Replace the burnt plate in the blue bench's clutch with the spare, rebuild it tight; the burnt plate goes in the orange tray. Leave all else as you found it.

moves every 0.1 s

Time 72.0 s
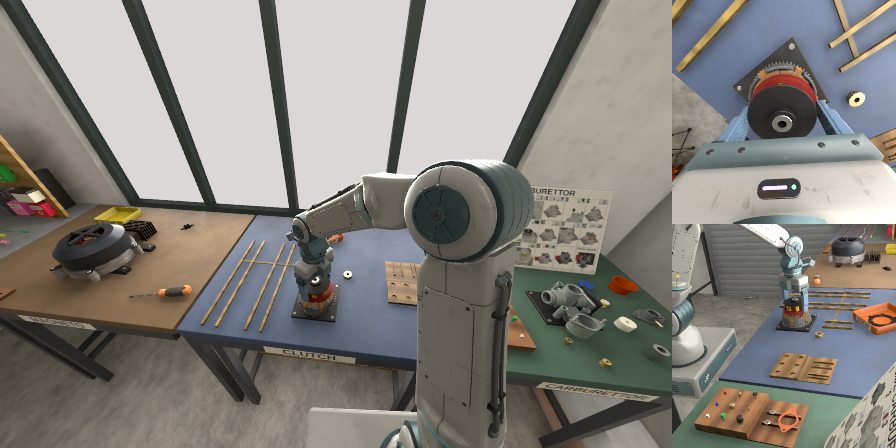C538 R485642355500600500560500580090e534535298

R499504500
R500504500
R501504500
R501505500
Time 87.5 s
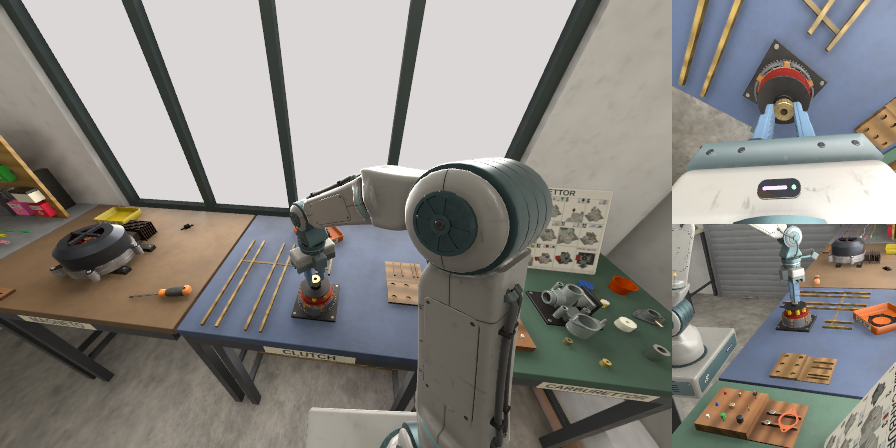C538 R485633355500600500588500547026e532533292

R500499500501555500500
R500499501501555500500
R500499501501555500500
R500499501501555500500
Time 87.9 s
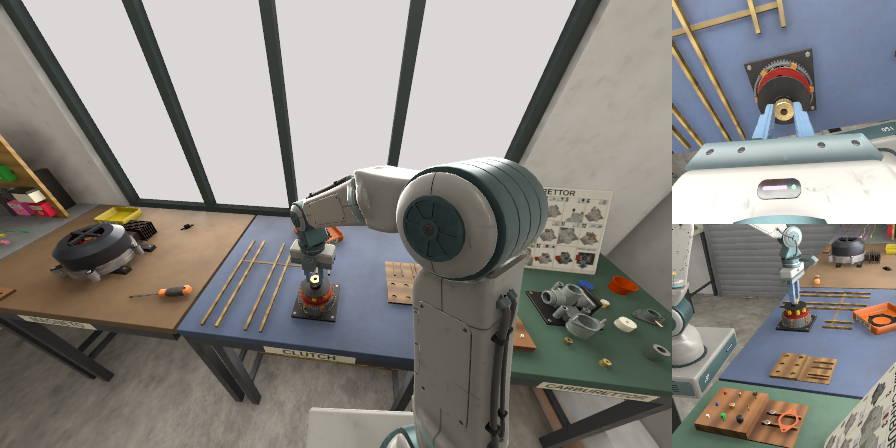C538 R485633355500600500597500477026e530532291

R500499500501555500500
R500499500501555500500
R501499500500555500500
R501499500500555500500
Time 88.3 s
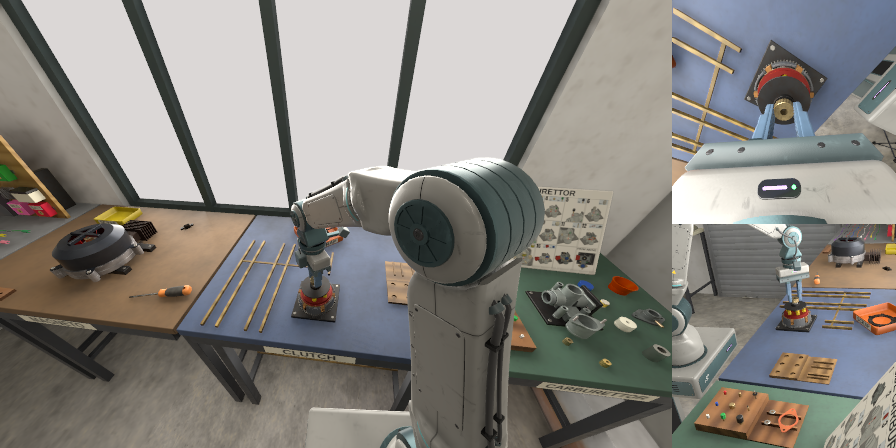C538 R485633355500600500539500408026e528532289

R501499500500555500500
R501499500500555500500
R501499500500554499500
R501499500500547500500
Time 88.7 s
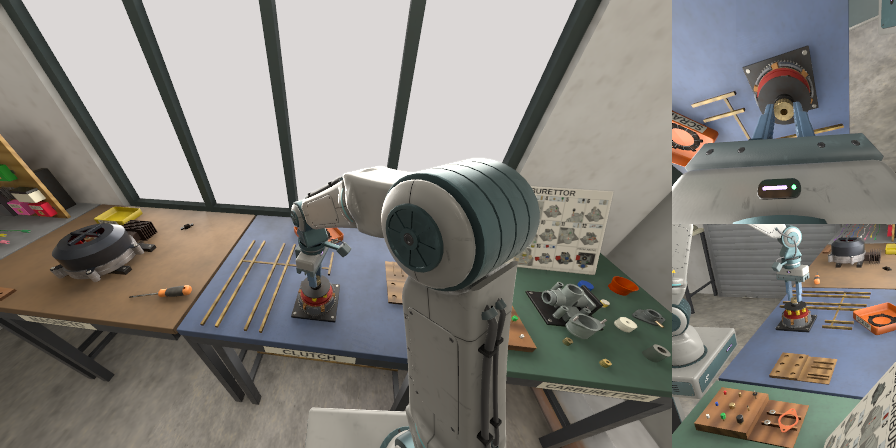C538 R485633355500600500460500408026e526532288

R501499500500538500500
R501499500500522499500
hold
R501499500500501500500
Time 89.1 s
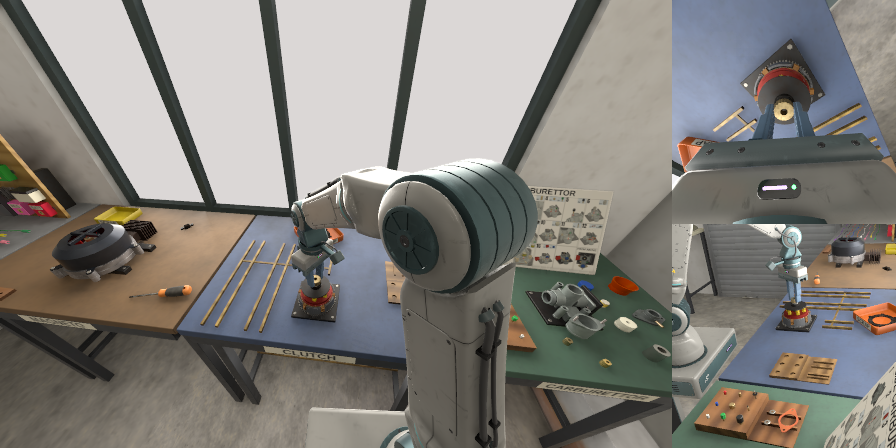C538 R485633355500600500437500422026e525532287

hold
hold
R501499500500484500511
R501499500500468500500
R500499500500456500500
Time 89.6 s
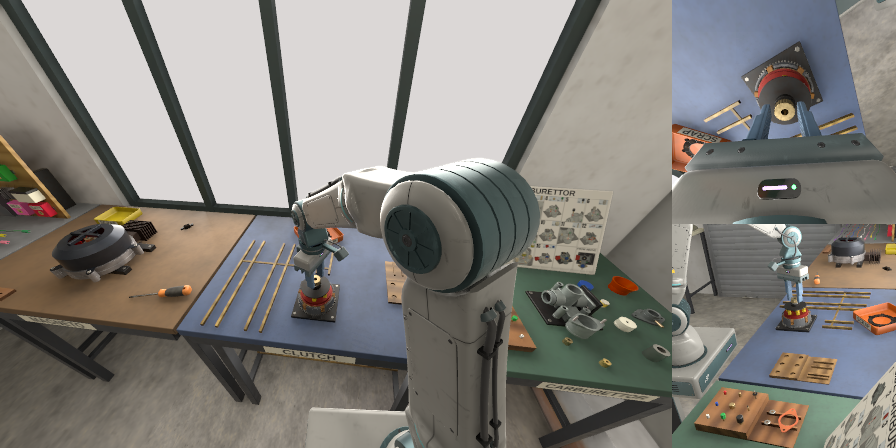C538 R485633355500600500450500413037e525532288

R499500500500449500500e507501504
R500500500500446500500
R501500500500445500500
R499500499500445500500
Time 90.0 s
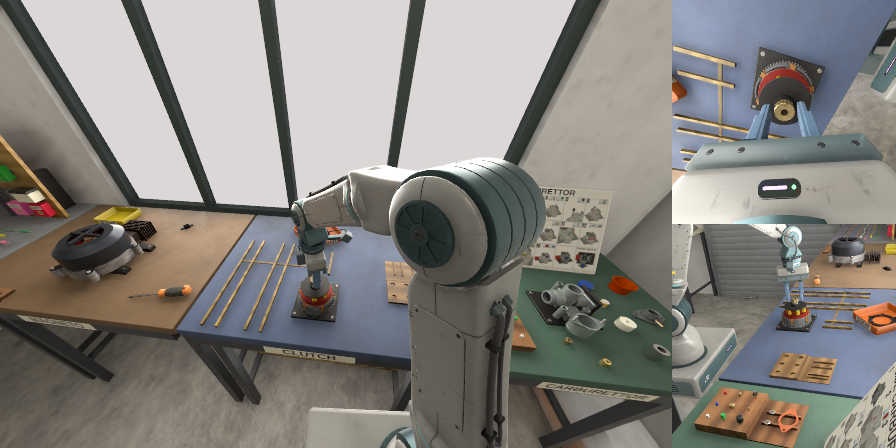C538 R485633355500600500534500406037e528532289

R500500500500445500500
R500500500500445500500
R500500500500445500500
R500500500500445499500
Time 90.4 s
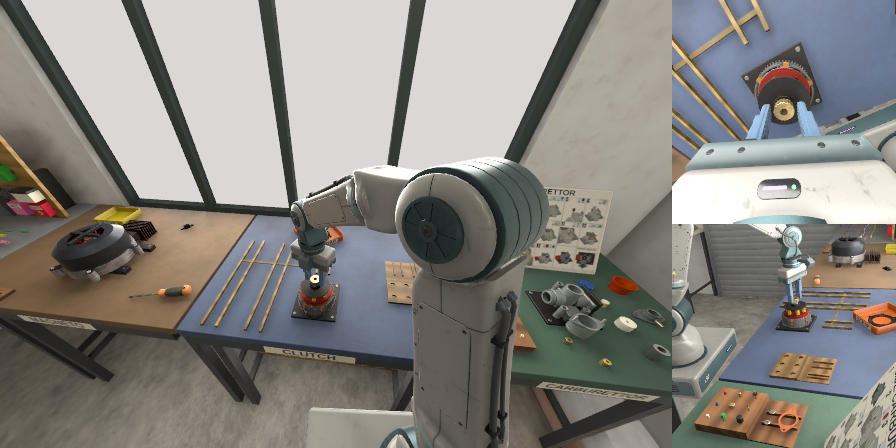C538 R485633355500600500592500462037e530532290

R500500500500445499500
R500500500500445500500
R501500500500445500500e509501506
R501500500499445500500
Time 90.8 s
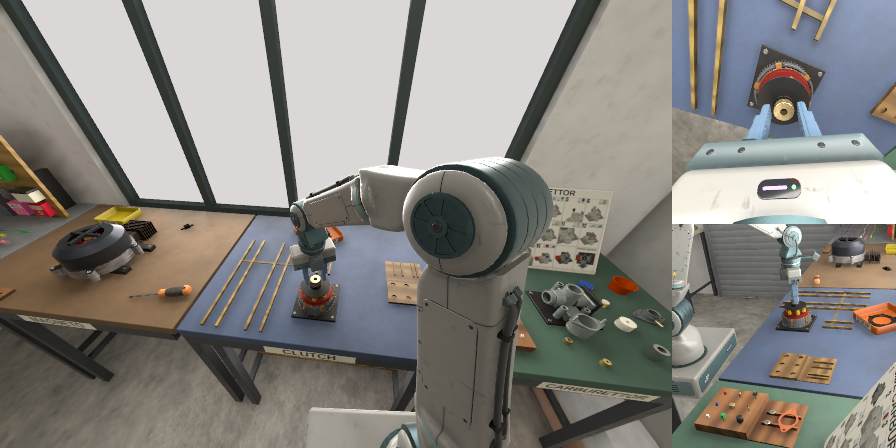C538 R485633355500600500591500542037e532533292

R500500500499445500500
R499500500500445500500
R500500500500445500500
R500500500500445500500
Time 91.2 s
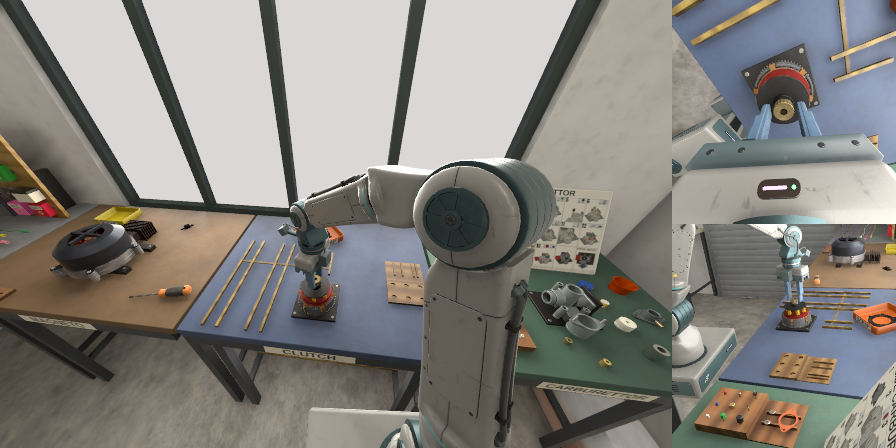C538 R485633355500600500540500592037e535533294

R500500500500445500500
R500500499500445500500
R501500500500445500500
R500500500500445500500e513505511
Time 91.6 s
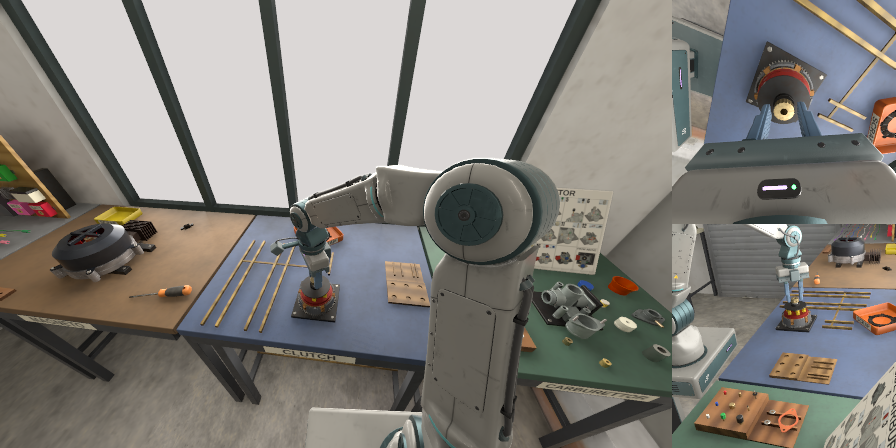C538 R485633355500600500450500586037e539534297

R500500500500445499500
R501500500500445499500
R500500500499447500500
R500500500499453500500
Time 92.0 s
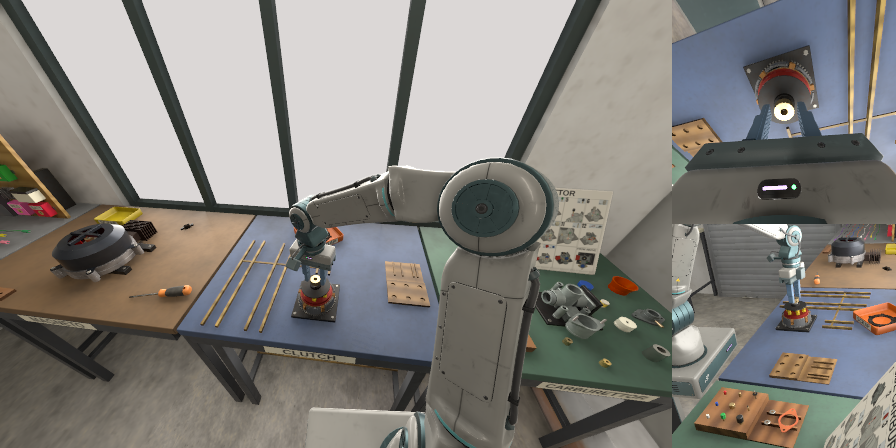C538 R485633355500600500402500522037e545537302

R500500501500462500500
R500500500500478500500
hold
hold
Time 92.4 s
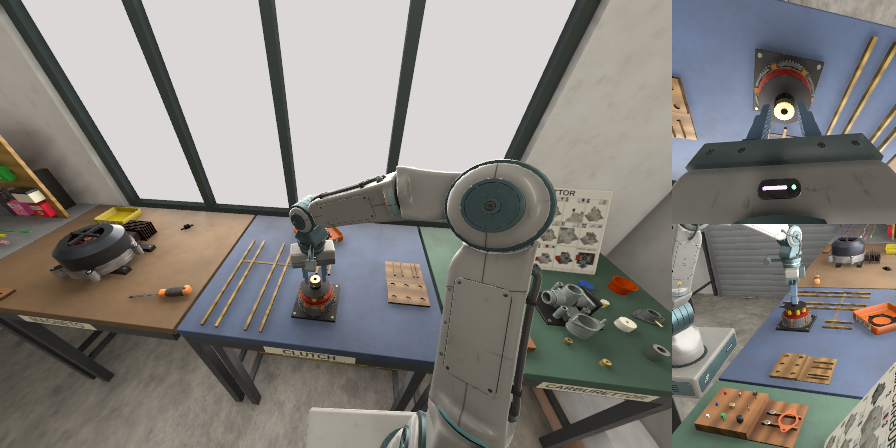C538 R485633355500600500401500486037e548539305

R500500500500516500484
R500500500500532500500
R500500499500544500500
R500500499501551500500
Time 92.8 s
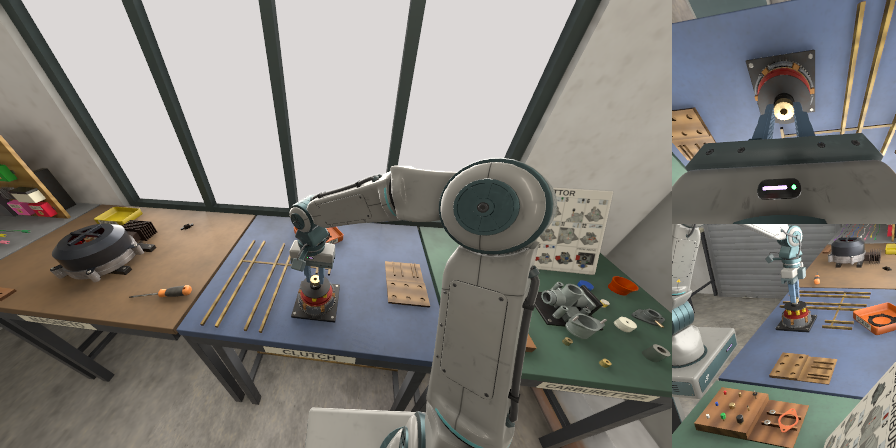C538 R485633355500600500404500527026e545537302

R500500499501554500494
R500500499501555500500
R500500500500555500500
R500500500501555501500
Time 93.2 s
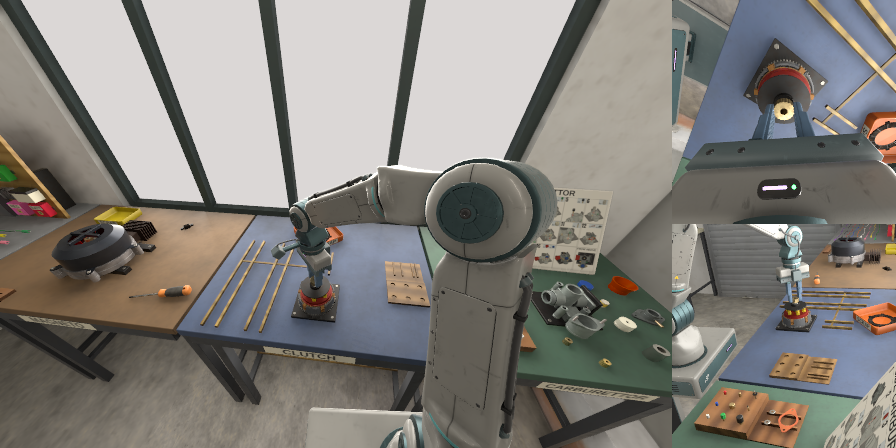C538 R485633355500600500454501589026e539534297

R500500500501555500500
R500500500501555500500
R500500500501555500500
R500500500501555500500
